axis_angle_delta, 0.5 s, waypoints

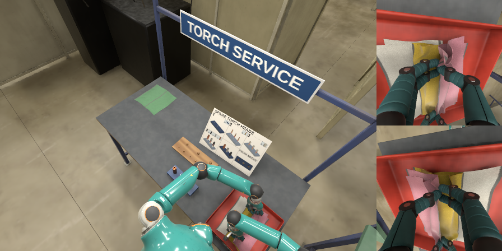R 298 -102 898, 0 -27 -96, 1 96 -27, 0, tips 0 -5 142, 12 7 144, -12 6 144. L 473 -105 899, -1 -28 -96, 0 -96 28, 0, tips 0 5 142, 12 -7 145, -12 -6 144. Base. Camera 2 -25 2166, 41 41 -82, 70 -71 0

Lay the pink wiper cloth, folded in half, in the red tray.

right position: 0.0 1.1 0.1; rotation: -1.00 -0.01 -0.04 0.3; gripper: 2.8; thumb: 0.0 -1.9 0.4; index: 0.0 1.6 0.2; middle: 0.0 1.6 0.2
left position: 0.0 1.0 0.0; rotation: -0.96 -0.28 0.02 0.2; gripper: 2.8; thumb: 0.0 1.9 0.4; index: 0.0 -1.4 0.2; middle: 0.0 -1.6 0.2
